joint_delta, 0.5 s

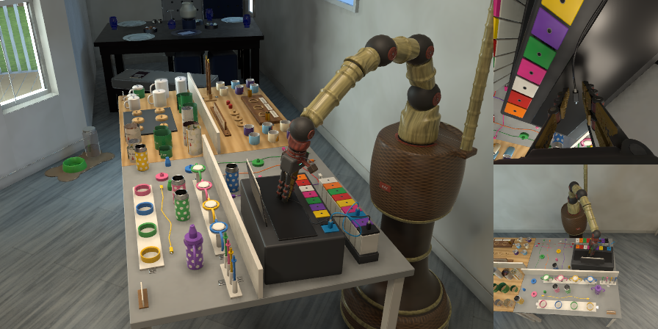R joints -3 24 46 53 -15 55 90, 732 -17 191, 4 -21 -98, 98 21 0, 28. Torso joints 290. Base. Camera 1691 1145 1102, -50 -73 -47, -82 57 -1

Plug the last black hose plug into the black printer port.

R500501500500500501500472 B500500500
